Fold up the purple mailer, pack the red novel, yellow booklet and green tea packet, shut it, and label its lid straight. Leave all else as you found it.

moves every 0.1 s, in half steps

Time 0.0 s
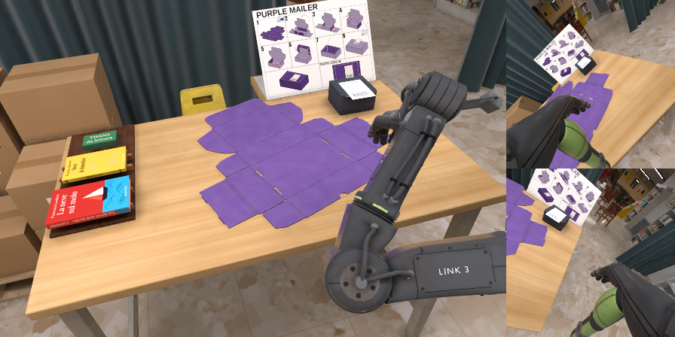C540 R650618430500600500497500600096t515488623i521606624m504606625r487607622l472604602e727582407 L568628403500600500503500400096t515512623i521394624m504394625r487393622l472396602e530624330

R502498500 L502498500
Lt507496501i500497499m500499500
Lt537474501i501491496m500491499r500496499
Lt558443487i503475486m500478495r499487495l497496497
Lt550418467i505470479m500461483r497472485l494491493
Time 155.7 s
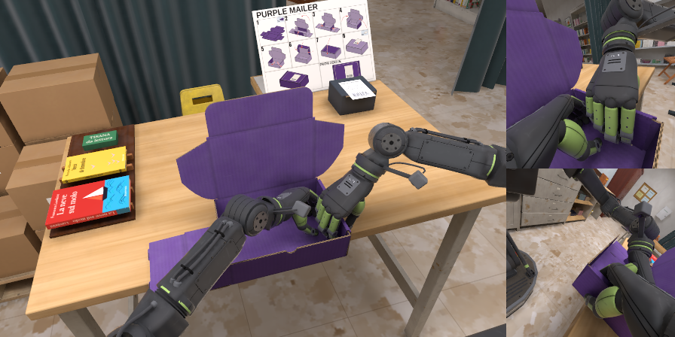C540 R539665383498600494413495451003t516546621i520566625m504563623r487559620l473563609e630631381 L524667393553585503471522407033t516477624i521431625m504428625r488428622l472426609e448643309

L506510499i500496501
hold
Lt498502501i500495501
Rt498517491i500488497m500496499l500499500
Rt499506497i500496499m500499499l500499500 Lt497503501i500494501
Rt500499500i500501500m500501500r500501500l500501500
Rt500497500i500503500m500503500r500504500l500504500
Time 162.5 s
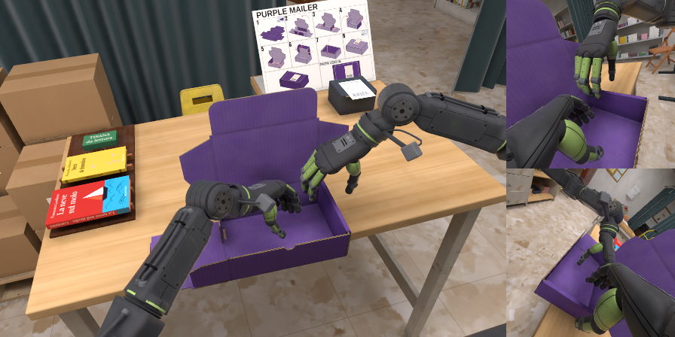C540 R532643394495600507402496482069t515505625i521588626m504589625r487589622l472591608e630616381 L506655386542591498452520415047t512488625i521425625m504426626r487425622l472423609e444638302

R450496499509510491500 L403436458514554537500t504491500i500502500
R441504494505506493500 L410444445514550533500
R430512485504502498500e433490495 L422460424513544525500
R438532484e449502495 L432476405512536519500t500499500
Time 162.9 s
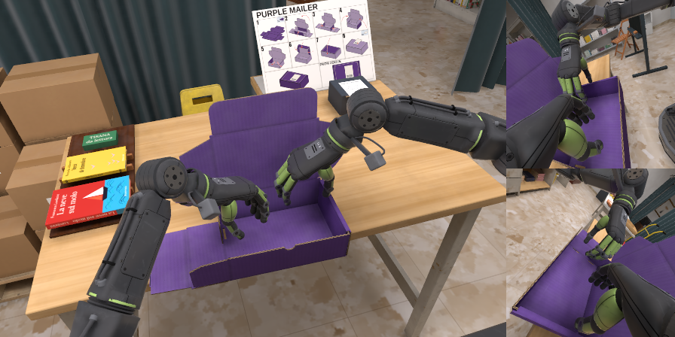C540 R519645392499599510401501486070t515504625i521589626m504590625r487589622l472591609e616612381 L487646372521598497423514438040t515481625i521426626m504426626r487425622l472423609e442631297

R465556490 L440486392509532513500
R488576497 L446492385507530511500
R494584499 L448494385509528511500
R496572498 L448498387509528511500
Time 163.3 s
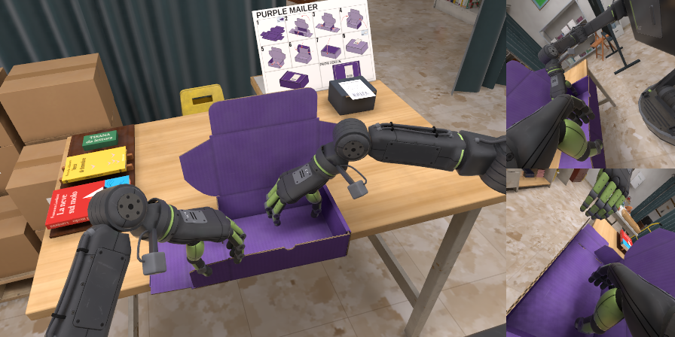C540 R515661392499599510401501486070t515504625i521589626m504590625r487589622l472591609e613619381 L475644349512599501411511456039t515481625i521426626m504426626r487425622l472423609e438628276

R498552496 L448504391507526509500
R500536498 L461534412505520506500
R502530500 L478578442
R504528498500498500500i500501500 L491584469
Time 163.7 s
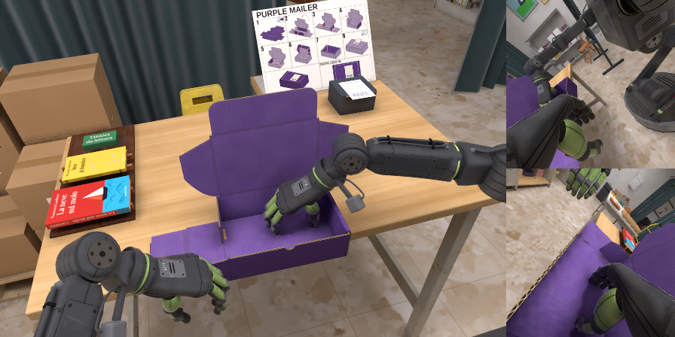C540 R514667391497599511401499486070t514504624i520588626m504590625r487589622l472591609e613624381 L467655332508600503406509467040t515481625i521426626m504426626r487425622l472423609e440622256

R506528497500494496500i501502500 L495544490
R506528495500490496500 L498510500
R507528493498490498500i502503500 L500500504
R507528491498488498500i503503500
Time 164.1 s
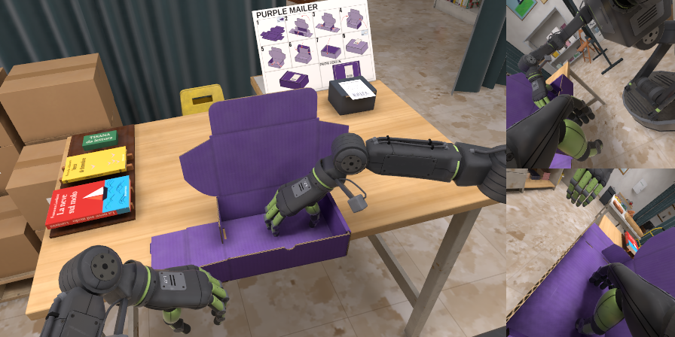C540 R514667390497599511402499480071t513504624i519590625m504590625r487589622l472591609e613625381 L467658331508600503406509467040t515481625i521426626m504426626r487425622l472423609e441620253

R507528491498488498500t502501500
R507526493498490498500i503501500
Rt504501501i504500501
hold
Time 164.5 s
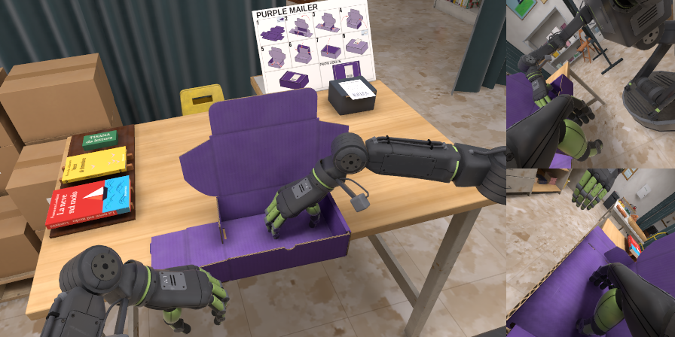C540 R514667389496599511403499476072t513504624i520591625m504590625r487589622l472591609e612626381 L467658331508600503406508467040t515481625i521426626m504426626r487425622l472423609e441620253

Rt505502501i504499501
Ri503498500
Rt503503500i501499500m500499500
Rt503508500i500496500m500498499
Rt503511501i500494501m500497500 L500498504
Rt503509501
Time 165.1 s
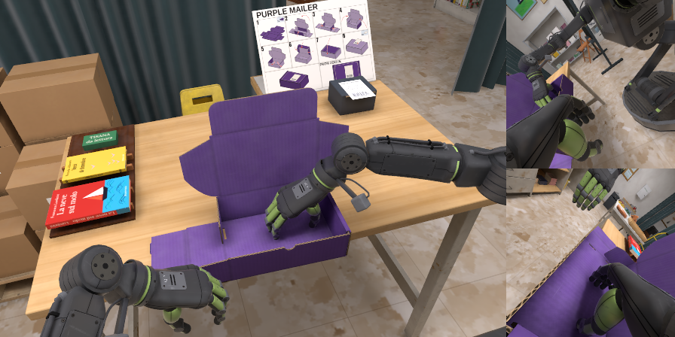C540 R514667389496599511403499476070t512504624i520592625m504587625r487589622l472591609e612626381 L467658331508600503406508467040t515481625i521426626m504426626r487425622l472423609e441621253

Rt503507500i501495500m501500500 L500500504
Rt503505500i501496500m500501500
Rt503504500
Rt503503501m500501500 L499502508500502500500
L484514540500506500500
Rt503502501i501497501m500501500 L468528574500510500500
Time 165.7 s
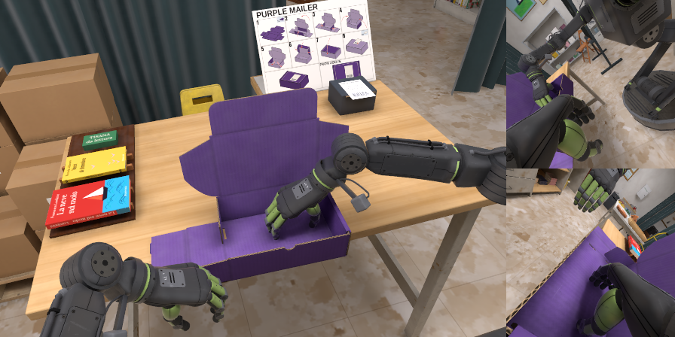C540 R514667389496599511403499476071t511504624i520591625m504588625r487589622l472591609e612626381 L465659334508600503405509469040t515481625i521426626m504426626r487425622l472423609e440623257

L462524595e485542604
L464510600500504500500
Rt504503500 L489498602
Rt504505500i501497500 L520496598l500500501
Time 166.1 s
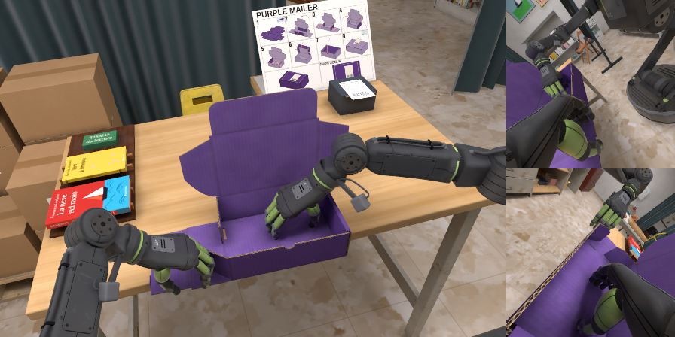C540 R514667389496599511403499475072t512503624i520591625m504589625r487589622l472591609e613626381 L458663355509600503404509472040t515481625i521426626m504426626r487425622l473423609e439631280

Rt503506500i501496500m500499500 L549494587
R506526499500500496500t503505501i501497500 L570496573
Rt503504501 L583498546
Rt503503501m500501500 L584500519m500499500
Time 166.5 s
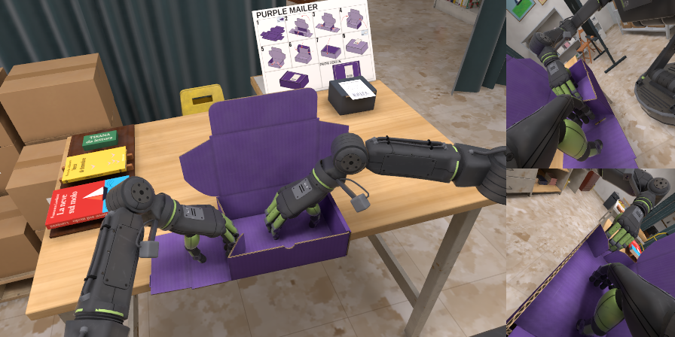C540 R514667389496599511403499476071t512503624i520591625m504588625r487589622l472591609e612626381 L472662370509600503404509472039t515481625i521426626m504426626r487425622l473423610e442634296

Ri501497501 L567502491
L550502477i500499500
Rt503502501 L526500479
hold
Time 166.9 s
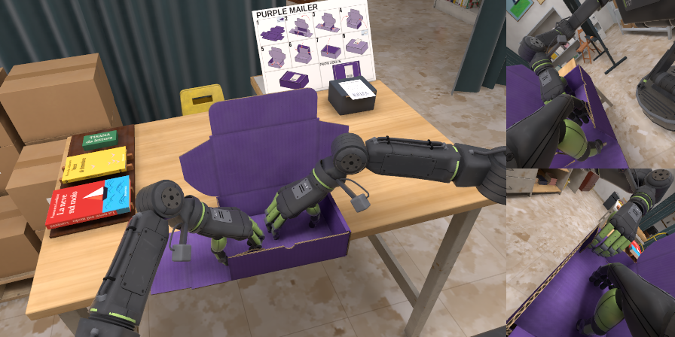C540 R514667389496599511403499476072t512503624i520591625m504589625r487589622l472591609e612626381 L482663368508600503404509472040t515481625i521426626m504426626r487425622l473423610e441635294

Ri501498500
Rt503505500i501497500
Rt504507500i501496500m500499500
Ri501496501
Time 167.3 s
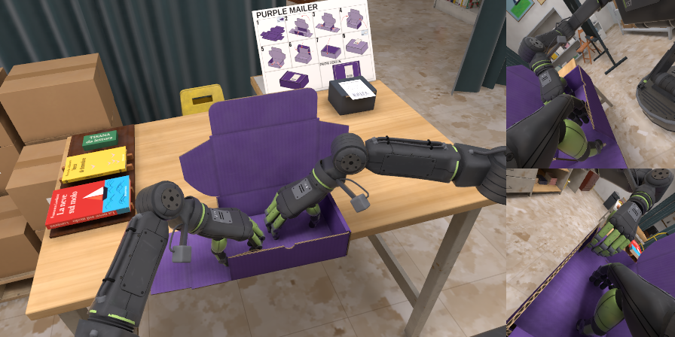C540 R514667389496599511403499476072t512503624i520591625m504589625r487589622l472591609e612626381 L482663367509600503404509472040t515481625i521426626m504426626r487425622l473423610e441635294

Rt503505501i501496501
R506520499t503504501i501497501 L502498496
R506514499t503503501m500501500e502500500 L503500492
R506512499e502500500 L505500487
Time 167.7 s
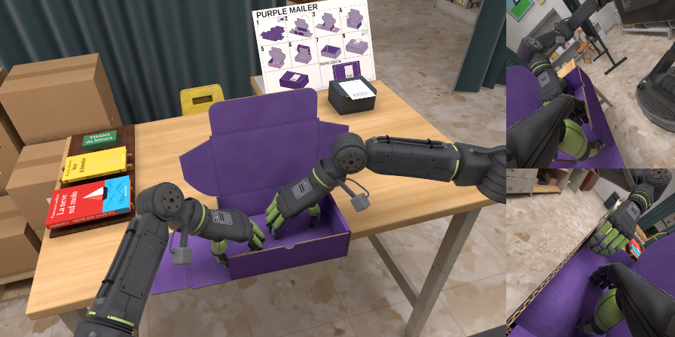C540 R514667389496599510403499476071t512504624i520592625m504589625r487589622l472591609e612625381 L483663366509600503404509472040t515481625i521426626m504426626r487425622l473423610e441635293

Rt503502500 L504498483
L506498481
Rt503503500 L506498483
L505500487
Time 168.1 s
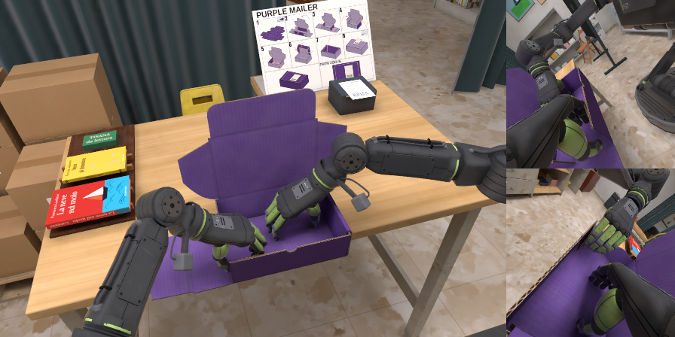C540 R514667389496599510403499475071t513505624i522592625m504589625r487589622l472591609e613625381 L484663364509600503405509472040t515481625i520425626m504426626r487425622l473423610e440634290

Rt503501500 L501500492
Li501501500
Li501501500
Ri499497500 Li502502499
R504516504 L481498514500498502500
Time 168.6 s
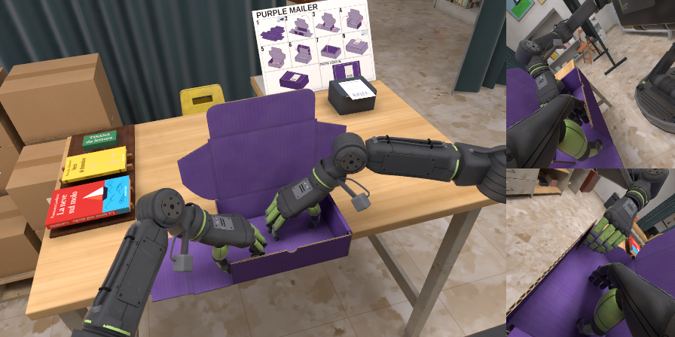C540 R514667389496599510403499475071t513505624i522592625m504589625r487589622l472591609e613625381 L483663364509600503405509471040t515481625i521425625m504426626r487425622l473423610e440634289

R505524506 L454498539500492502500
R505526506 L432496527500492500500
Rt502501501 L420498488e493490473
L425500458i499500501e489486449
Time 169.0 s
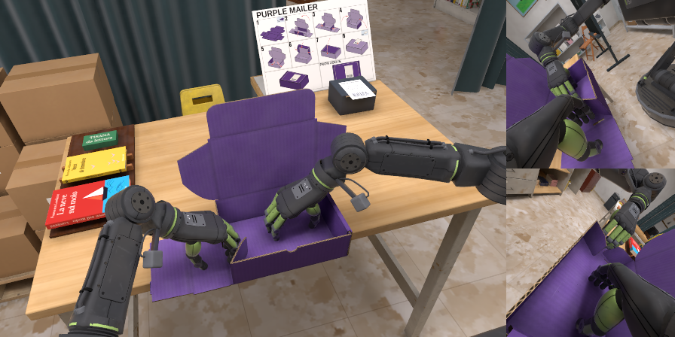C540 R514667389496599510403499475071t513504624i522591625m504589625r487589622l472591609e612625381 L468663364508600503406509467040t515481625i522426625m504426626r487425622l473423610e440634289

L442500450e490488443
L466500463e494490460
L488500485
hold
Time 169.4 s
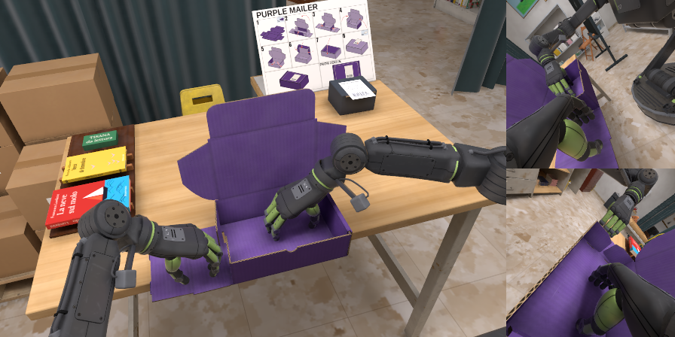C540 R514667389496599510403499475071t513504624i522591625m504589625r487589622l472591609e612626381 L462663358508600503406509467040t515481625i521426626m504426626r487425622l473423610e439632281

hold
hold
hold
L480498538t500508500i500492500m500493500r500493500l500493500
L462496574500502500500t500511500i500489500m500489500r500489500l500492500
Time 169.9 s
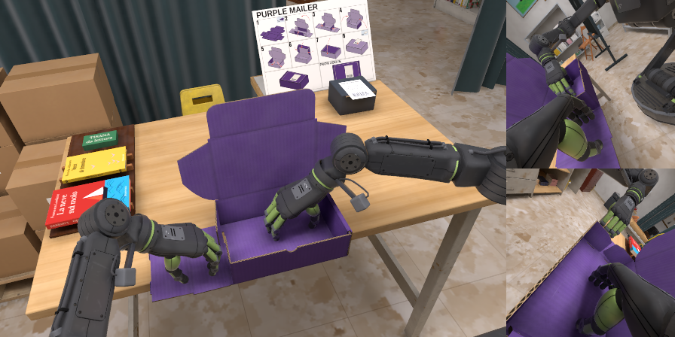C540 R514667389496599511403499475071t512504624i522591625m504589625r487589622l472591609e612626381 L460662360508600503406508467043t515482625i521424626m504424626r487423622l473421610e439632284

L467500592504508502500
L485506590510514503500l500496499
L521506568l500497500
L555502543i500499500e511500531
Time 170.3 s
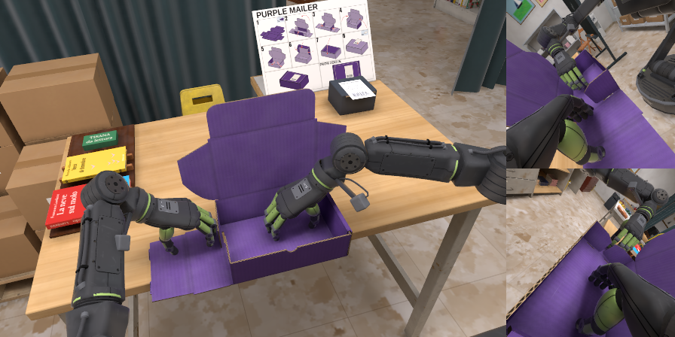C540 R514667389496599510403499475071t513504624i522591625m504589625r487589622l472591609e612625381 L457664377508599507404509474061t515491625i521415626m504415626r487414622l473413609e444634303

L569500525l500499500
L560498516
L519500506l500501500
L474500497l499498499
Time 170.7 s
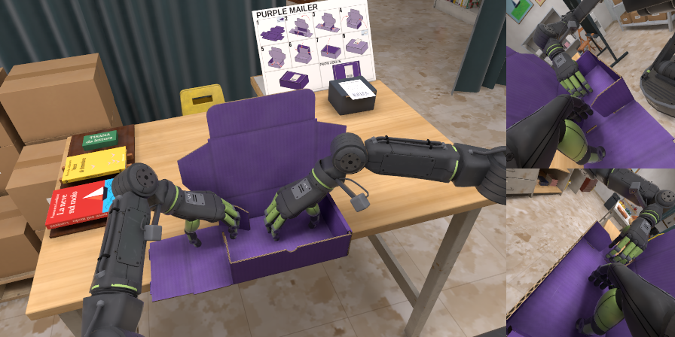C540 R514667389496599510403499475071t513504624i522591625m504589625r487589622l472591609e612626381 L467664381507600507404509474062t515492625i521415626m504415626r487414622l473413610e445635305

L451498489
L444496486
L425480476
L405466460500498500500
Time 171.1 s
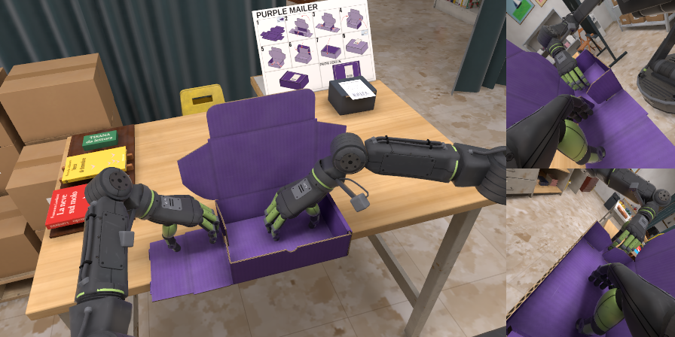C540 R514667389496599510403499475071t513504624i522591625m504589625r487589622l472591609e612626381 L454662377507599507404509474062t515492625i521415626m504415626r487414622l473412609e444633303

L408474427499484494500e477484432
L425492399499470490500e468490383
L434500386497464488500e474488364
L438506388497466488500
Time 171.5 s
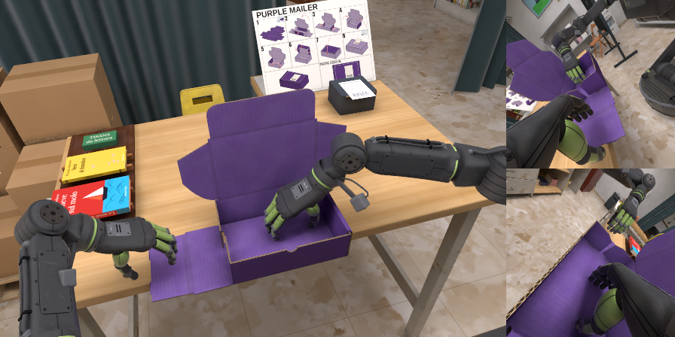C540 R514667389496599510403499475071t513503624i522590625m504589625r487589622l472591609e612626381 L437659357512599509411514457062t515492625i521415626m504415626r487414622l472412609e439630282

L438530404502474484500
L439560422508482479500
L457590454512492477500
L482610484512498477500
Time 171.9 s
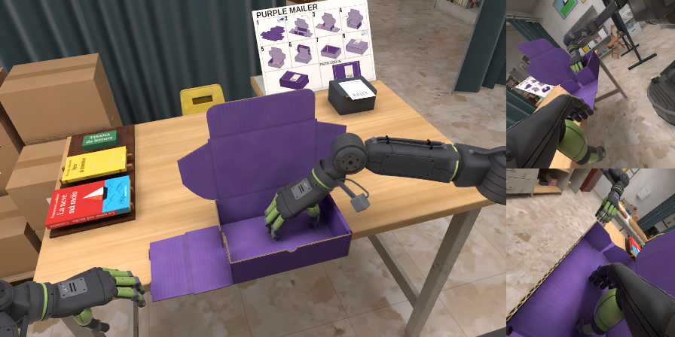C540 R514667389496599511403499475071t513504624i522591625m504589625r487589622l472591609e612626381 L425670339523596516421528446062t515492625i521415626m504415626r487414622l472412609e439629266

L505622506514502476500
L516620514514504478500
L513578513509504487500
hold
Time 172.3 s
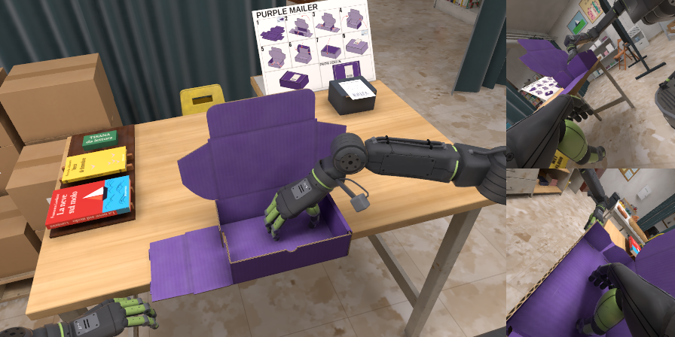C540 R514667389496599510403499475071t513504624i522591625m504589625r487589622l472591609e612626381 L427693340537590524425544451062t515492625i521415626m504415626r487414622l472412609e439639273

L502500502500500500500
L502498502
hold
L507498505
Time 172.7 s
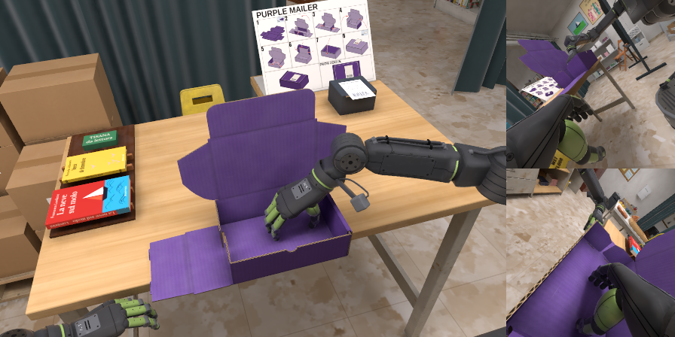C540 R514667389496599510403499475071t513504624i522591625m504589625r487589622l472591609e612626381 L427693340537590524425544451062t515492625i521415626m504415626r487414622l472412609e439639273

L538496514500502500500
L567492525
L575486524505504491500
L566484519508504483500e499490492
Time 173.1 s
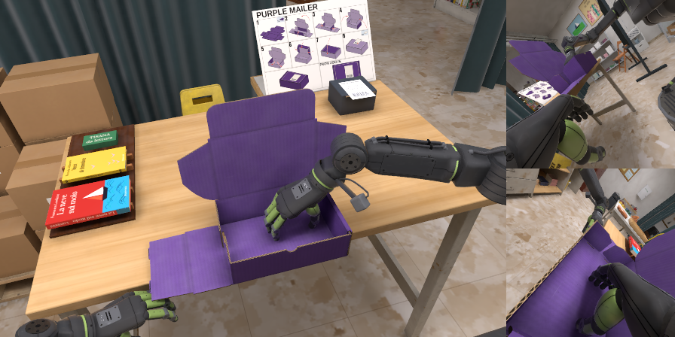C540 R514667389496599510403499475071t513504624i522591625m504589625r487589622l472591609e612626381 L438691344539589525425546453062t515492625i521415626m504415626r487414622l472412609e439637269

L560480518510504481500e500494496
L556472518510502483500e501506490
L552464515508502485500e503512486
L546458513507504487500e503508488
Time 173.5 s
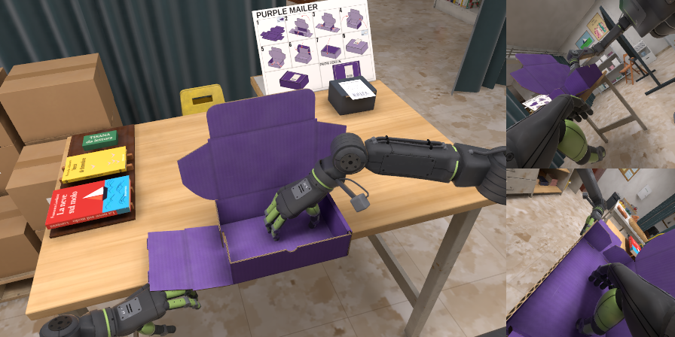C540 R514667389496599510403499475071t513504624i522591625m504589625r487589622l472591609e612626381 L451686348550581530430559458062t515492625i521415626m504415626r487414622l472412609e440637266

L540448514503504494500e501494488
L536440514500506502500
L530436515495506509500m501499499
L524436520493506513500m501498499
